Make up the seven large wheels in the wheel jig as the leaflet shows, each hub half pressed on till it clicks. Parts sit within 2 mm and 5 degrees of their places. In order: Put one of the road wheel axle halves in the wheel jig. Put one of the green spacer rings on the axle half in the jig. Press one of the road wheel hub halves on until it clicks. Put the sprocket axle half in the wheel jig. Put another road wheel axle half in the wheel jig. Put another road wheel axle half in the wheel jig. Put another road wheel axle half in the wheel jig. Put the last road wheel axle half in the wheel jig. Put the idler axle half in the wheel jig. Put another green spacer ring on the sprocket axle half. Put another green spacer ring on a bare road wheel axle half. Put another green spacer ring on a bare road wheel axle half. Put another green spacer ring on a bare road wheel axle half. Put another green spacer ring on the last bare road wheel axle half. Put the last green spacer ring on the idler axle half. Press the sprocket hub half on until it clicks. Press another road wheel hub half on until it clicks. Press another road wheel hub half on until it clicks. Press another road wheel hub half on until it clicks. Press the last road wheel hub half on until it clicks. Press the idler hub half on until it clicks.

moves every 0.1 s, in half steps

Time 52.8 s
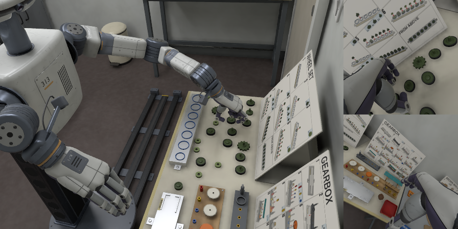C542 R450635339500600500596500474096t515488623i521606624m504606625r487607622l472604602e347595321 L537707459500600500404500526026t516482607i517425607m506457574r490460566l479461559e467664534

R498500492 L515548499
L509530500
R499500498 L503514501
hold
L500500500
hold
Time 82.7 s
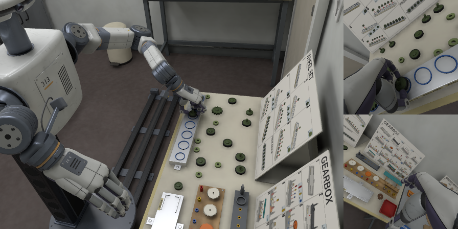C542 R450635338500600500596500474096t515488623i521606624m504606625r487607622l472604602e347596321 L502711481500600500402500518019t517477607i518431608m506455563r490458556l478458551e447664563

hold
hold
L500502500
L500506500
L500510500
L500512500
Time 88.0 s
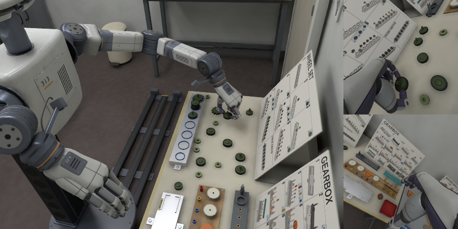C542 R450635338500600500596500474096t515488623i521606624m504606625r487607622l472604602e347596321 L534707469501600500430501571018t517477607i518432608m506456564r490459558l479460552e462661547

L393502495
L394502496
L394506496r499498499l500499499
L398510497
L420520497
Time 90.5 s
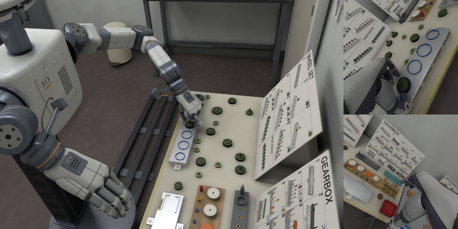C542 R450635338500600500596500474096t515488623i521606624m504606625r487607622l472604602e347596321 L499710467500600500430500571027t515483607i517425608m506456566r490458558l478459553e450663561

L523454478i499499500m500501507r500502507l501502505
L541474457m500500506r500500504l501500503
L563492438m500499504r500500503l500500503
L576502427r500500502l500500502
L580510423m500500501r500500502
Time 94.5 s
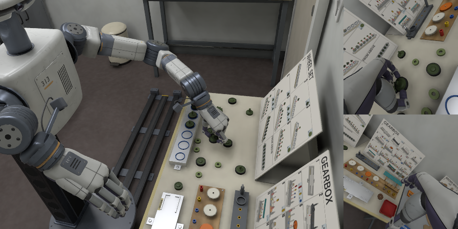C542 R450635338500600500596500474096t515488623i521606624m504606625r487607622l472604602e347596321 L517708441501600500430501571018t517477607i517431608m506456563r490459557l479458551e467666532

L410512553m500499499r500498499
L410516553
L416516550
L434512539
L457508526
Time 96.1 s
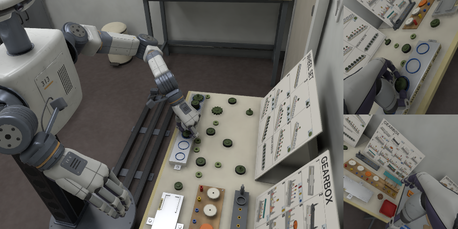C542 R450635338500600500596500474096t515488623i521606624m504606625r487607622l472604602e347596321 L495713454500600500430500571019t517477607i517431608m506455562r490457556l479458551e454669551

Lt500501500i500501500
Lt500502500i500498500
L500498500t499505501i499496500e506492499
L501478497t498505500i499493500m500501503r500501502l500501501
L506456495t499503500m500501507r500503503l500501504
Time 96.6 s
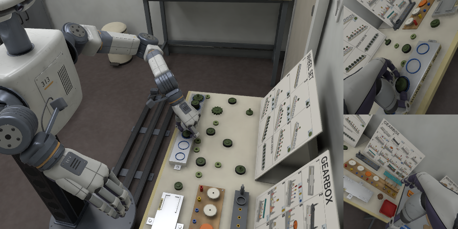C542 R450635338500600500596500474096t515488623i521606624m504606625r487607622l472604602e347596321 L495712454500600500430500571026t516482608i516427608m506456563r490458556l478459551e455668551

L520454481t500500499i500498500m500502507r500502506l500501503
L536468465m500500506r500501504l501501505
L554486447m500500505
L565498437r500500502l500501504
L568508435l500500502
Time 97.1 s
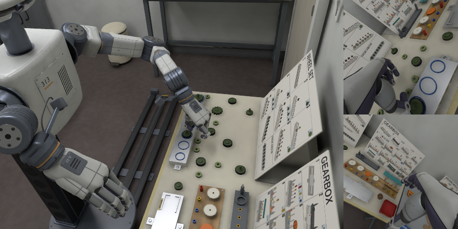C542 R450635338500600500596500474096t515488623i521606624m504606625r487607622l472604602e347596321 L506705444500600500430500571026t516482607i516425608m506457573r491460562l479461558e463667540

L570512434r500500502
L570514434r500500502l500500501
L569514433m500500501
L569516433r500500502
L569516433e520484410
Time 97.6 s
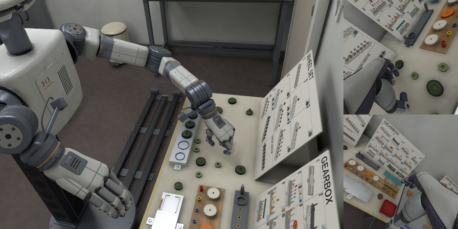C542 R450635338500600500596500474096t515488623i521606624m504606625r487607622l472604602e347596321 L525708426499600500430499571026t516482607i516425608m506457574r491460565l478461560e470667517

L568516435
L568514438
L550512453
L535508467
L517504485
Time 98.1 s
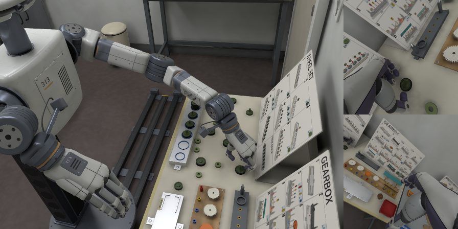C542 R450635338500600500596500474096t515488623i521606624m504606625r487607622l472604602e347596321 L539712413499600500430499571026t516482607i516425608m506457574r491460566l478461560e473662495

hold
hold
hold
L500512500
L501524502
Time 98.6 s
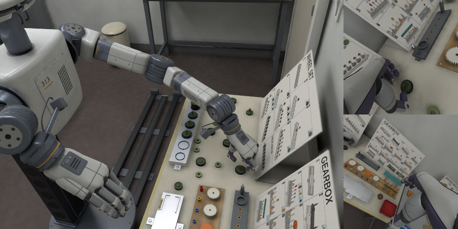C542 R450635338500600500596500474096t515488623i521606624m504606625r487607622l472604602e347596321 L540713412500600500430500571026t516482607i516425608m506457574r491460566l478461560e472662494

L499530503
L498528501
L500522500
L502514499t500495500i500505500
hold
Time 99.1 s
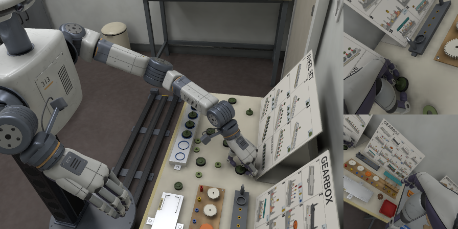C542 R450635338500600500596500474096t515488623i521606624m504606625r487607622l472604602e347596321 L540719412500600500430500571024t516481607i516426608m506457574r491460566l478461560e471665493

Li501505500
Li501505500
Lt500501499i500502499
Lt500497499i500505498m500500497r499500498l501500498
Lt501493498i501507497r500500497
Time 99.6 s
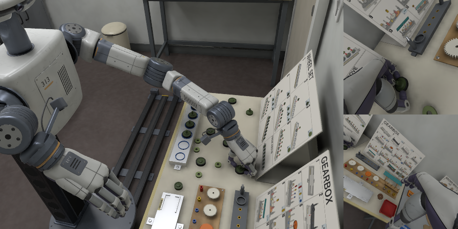C542 R450635338500600500596500474096t515488623i521606624m504606625r487607622l472604602e347596321 L540719412500600500430500571020t516479606i517431607m506457574r490460566l479461559e471665493

Lt501492498i501507497m500500497r500500497l501500497
L498498501t501490497i501510497m500500497r500500497
L498486501i502510497m500500497r500500497l500500498
L493470504m500500497r500500497l500500498
L476450514m500500497r500500497l500500498
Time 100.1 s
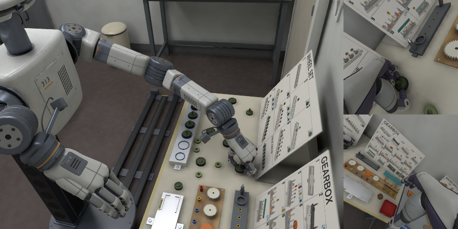C542 R450635338500600500596500474096t515488623i521606624m504606625r487607622l472604602e347596321 L539716413500600500430500571018t517477607i517431608m506457568r490460561l479461555e472664495

L453444527
L430460543m500500497r500499497l500499498e502506586
L416482552e492512593
L409498556
L408502554m500499498r499499499l500499498
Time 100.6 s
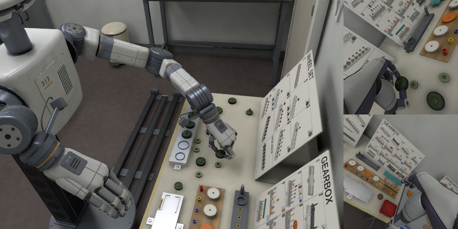C542 R450635338500600500596500474096t515488623i521606624m504606625r487607622l472604602e347596321 L522707423501600500430501571018t517477607i518431608m506457565r491459557l479460553e470667516

L407508555
L409510556
L411514555m500499499r500498499
L416514550e472508565
L433514540
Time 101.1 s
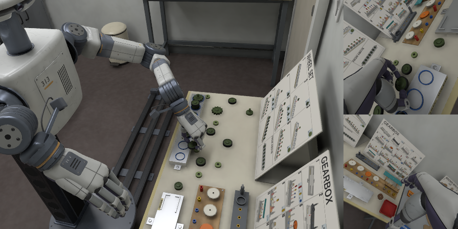C542 R450635338500600500596500474096t515488623i521606624m504606625r487607622l472604602e347596321 L498710437501600499430501571019t517477607i518431608m506455563r490457556l478459551e462671536

L453510527
L477506511
L493502504
hold
hold
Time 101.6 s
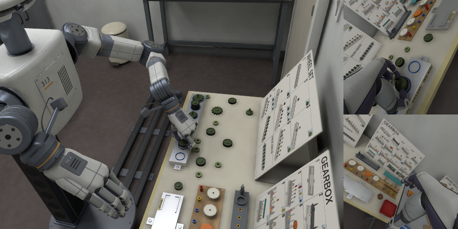C542 R450635338500600500596500474096t515488623i521606624m504606625r487607622l472604602e347596321 L492711441500600500430500571019t517477607i518431608m506455562r490457556l478459551e460672540

L503504501
L503508501
L501512502
L500512500
hold
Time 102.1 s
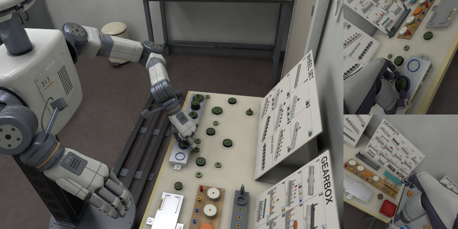C542 R450635338500600500596500474096t515488623i521606624m504606625r487607622l472604602e347596321 L492713441500600500430500571019t517477607i518431608m506455562r490457556l478459551e459672540

hold
hold
Lt500495498i500505498
Lt500499500i500501500
Lt500502500i500498500
L500500500t499505500i500496500
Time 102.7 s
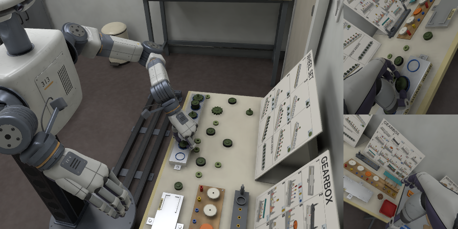C542 R450635338500600500596500474096t515488623i521606624m504606625r487607622l472604602e347596321 L492713441500600500430500571020t517477607i517430608m506455562r490457556l478459551e459672540

L503492501t499506500i499493500m500501503r500501502l500501501
L507480505t499504500m500501506r500503503l501502505
L526466516500502500500t500500499i499497500r500501505l500501504
L551458531500504500500t501496499i500501499m500501509r500501508l501501507
L576460545500506500500i500504499m500501506
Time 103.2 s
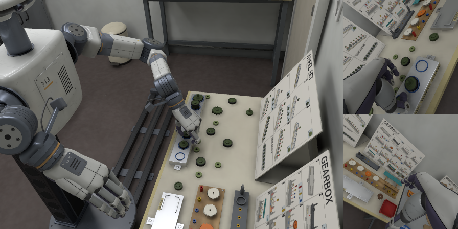C542 R450635338500600500596500474096t515488623i521606624m504606625r487607622l472604602e347596321 L497707444500600500431500572026t516481606i516424608m506456570r490459562l478461556e461668543

L589470554500506500500t500497500i500504500m500500504
L593486559500506500500i500503500
L593502559500506500500t500499500
L593512557500508500500i500503499
L593516557500508500500i500500501
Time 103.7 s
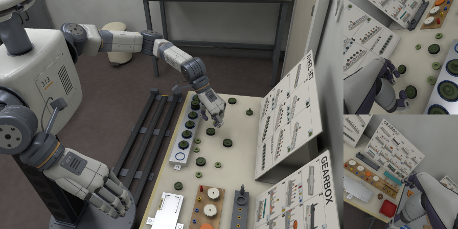C542 R450635338500600500596500474096t515488623i521606624m504606625r487607622l472604602e347596321 L521705459500600500435500576020t516478606i517429607m506457574r490459566l479461560e462662547

L595518558499506498500i500499500
L595518558499506498500
L592516555500506500500
L593516557502506499500
L593516557501506497500
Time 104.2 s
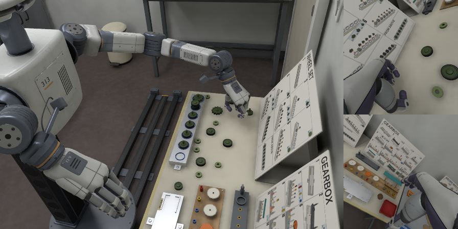C542 R450635338500600500596500474096t515488623i521606624m504606625r487607622l472604602e347596321 L546709475499600500440500580021t517478606i517428607m506457574r490459566l479461560e466661540

L587518555501506497500
L569514542500506500500
L545510529
L523504515
hold
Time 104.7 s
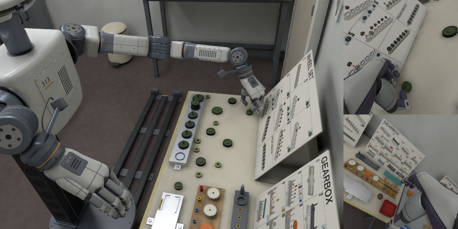C542 R450635338500600500596500474096t515488623i521606624m504606625r487607622l472604602e347596321 L561712485499600499443500582021t517478606i517428607m506457574r490459566l479461560e472657527

hold
hold
L500512500
L498524501
L498530501
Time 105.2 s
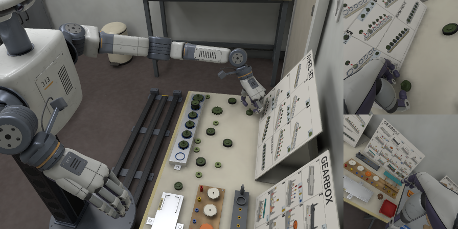C542 R450635338500600500596500474096t515488623i521606624m504606625r487607622l472604602e347596321 L561714485499600500443500582021t517478606i517428607m506457574r490459566l479461560e472658526

L500528500
L499522498
L500514500t501495500i501504500
L500506500
Li500504500
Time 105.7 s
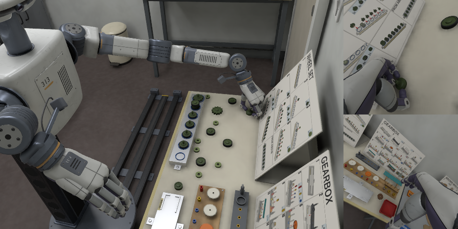C542 R450635338500600500596500474096t515488623i521606624m504606625r487607622l472604602e347596321 L561719485499600500443500582016t517475606i518431607m506457574r490459566l479461560e472660524

Lt500498500i500504501
Lt500503500i499500500
Lt500499499i501503499m500500499r500500499l500500499
Lt500495498i501506497m500500497r500500497l500500497
Lt500491497i501509496
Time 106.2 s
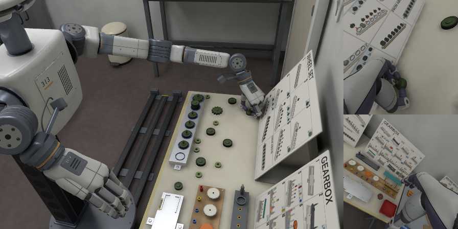C542 R450635338500600500596500474096t515488623i521606624m504606625r487607622l472604602e347596321 L561719485499600500443500582014t517474606i518434607m506456573r490459564l479461558e472660524

L500498500i501508497m500500497r500500497l501499497
L500488500t501491497i502509497m500500497r500500497
L499476498m500500497l501499498
L489462492500502500500m500500497r500500497l500500498e495486531
L472454480m500500497l500500498
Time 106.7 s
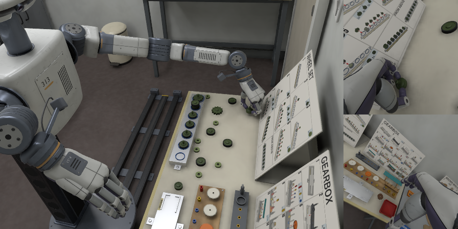C542 R450635338500600500596500474096t515488623i521606624m504606625r487607622l472604602e347596321 L561714484500600500444500583013t518473606i518434608m506456568r490459560l479460554e472658527

L448448463500506500500m500500497r500499497l500500498
L429450446500508500500
L418462438500508500500i501510496m500499498l500499498
L416476434500508500500m500499498r499499498
L417488436498508501500
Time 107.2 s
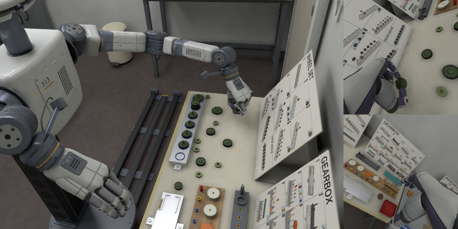C542 R450635338500600500596500474096t515488623i521606624m504606625r487607622l472604602e347596321 L543704470501600501449500586013t518473606i518434608m506456564r490458557l479459551e467658540

L417496436499510503500
L416500434499510503500
L416500434500508500500e495506503
L416500434500508500500e497504499
L416500437498510501500
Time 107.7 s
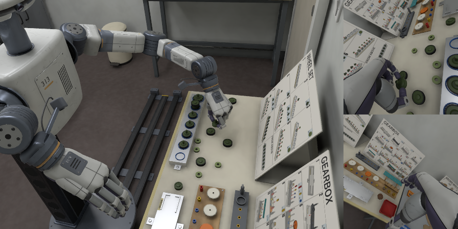C542 R450635338500600500596500474096t515488623i521606624m504606625r487607622l472604602e347596321 L521703453501600500455500589013t518473606i518434608m506455563r490458556l478459551e465660542

L416502437499510503500
L417500436501508502500
L416500434500508500500
L420504437500508500500
L421520439498510501500
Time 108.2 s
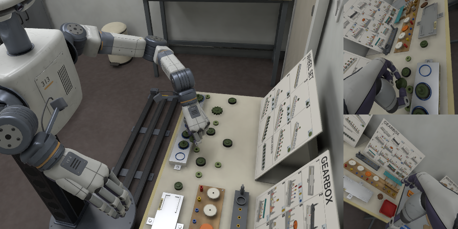C542 R450635338500600500596500474096t515488623i521606624m504606625r487607622l472604602e347596321 L499703436500600500463500593013t518473606i518434608m506455563r490458556l478459551e466665536

L432534447498508501500
L451538464
L474532479500502500500
L492518493500502500500
L497506499
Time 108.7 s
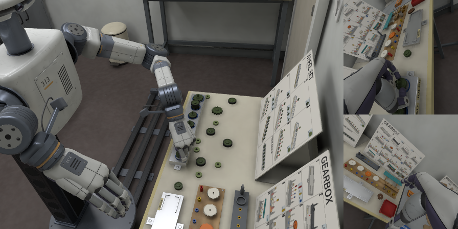C542 R450635338500600500596500474096t515488623i521606624m504606625r487607622l472604602e347596321 L488711427500600500467500594013t518473606i518434608m506455563r490458556l478459551e465671531

hold
hold
L503504501
L503508501
L501512502
